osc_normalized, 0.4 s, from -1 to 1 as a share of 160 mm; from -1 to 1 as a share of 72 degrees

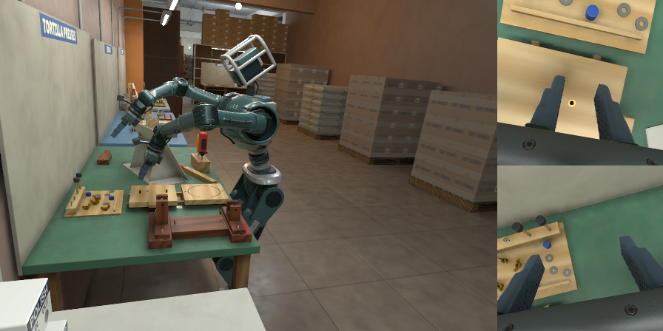R 642 -24 1066, 65 -2 -76, -4 -100 0, 82. L 530 144 918, 41 -1 -91, 0 -100 1, 33. Base. Camera 505 1506 1387, -30 -91 -29, -95 29 8

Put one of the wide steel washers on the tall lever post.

[0.000, 0.000, 0.000, 0.000, 0.000, 0.000, -0.49, 0.525, 0.186, -0.138, 0.001, 0.012, 0.013, 0.40, 0.000, 0.000, 0.000]
